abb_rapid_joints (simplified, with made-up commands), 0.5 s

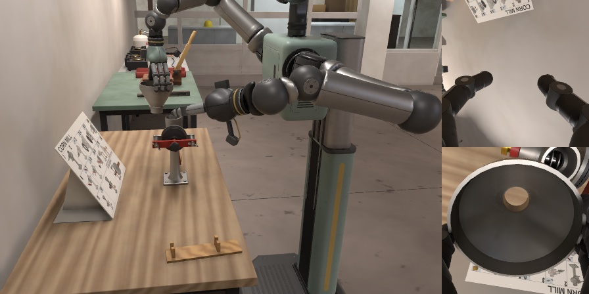R joints 137 25 -124 97 -73 38 45, 545 -168 387, 4 0 -100, -33 94 -1, 124, tips 0 -71 146, 23 66 147, 0 71 147, -23 67 147. L joints 103 119 -87 122 -35 37 -18, 450 421 440, 72 -63 -29, 68 72 12, 46, tips 0 32 145, 23 -103 129, 0 -31 146, -23 -103 129. Torso joints 715. Base. Camera 485 1337 696, -12 -93 -36, -99 13 1
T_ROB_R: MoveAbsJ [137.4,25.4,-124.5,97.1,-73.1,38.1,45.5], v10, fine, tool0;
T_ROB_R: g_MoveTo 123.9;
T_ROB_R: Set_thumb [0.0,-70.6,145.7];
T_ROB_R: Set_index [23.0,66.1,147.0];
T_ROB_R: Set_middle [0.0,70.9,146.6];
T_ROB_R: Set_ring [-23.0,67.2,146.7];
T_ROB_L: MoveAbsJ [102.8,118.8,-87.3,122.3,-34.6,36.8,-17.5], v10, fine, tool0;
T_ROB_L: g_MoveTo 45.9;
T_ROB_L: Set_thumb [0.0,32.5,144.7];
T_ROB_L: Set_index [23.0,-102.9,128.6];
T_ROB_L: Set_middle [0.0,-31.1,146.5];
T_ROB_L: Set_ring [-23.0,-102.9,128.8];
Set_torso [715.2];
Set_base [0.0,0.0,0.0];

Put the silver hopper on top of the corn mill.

T_ROB_R: MoveAbsJ [145.1,19.2,-123.3,100.5,-71.8,48.8,42.4], v200, fine, tool0;
T_ROB_R: g_MoveTo 109.0;
T_ROB_R: Set_thumb [0.0,-32.0,149.8];
T_ROB_R: Set_index [23.0,45.0,149.9];
T_ROB_R: Set_middle [0.0,47.0,151.5];
T_ROB_R: Set_ring [-23.0,43.7,150.3];
T_ROB_L: MoveAbsJ [102.8,118.6,-87.3,122.4,-34.5,36.6,-17.5], v10, fine, tool0;
T_ROB_L: g_MoveTo 46.1;
T_ROB_L: Set_thumb [0.0,32.2,144.7];
T_ROB_L: Set_index [23.0,-103.0,128.6];
T_ROB_L: Set_middle [0.0,-31.2,146.4];
T_ROB_L: Set_ring [-23.0,-102.6,129.0];
Set_base [0.1,0.2,0.0];
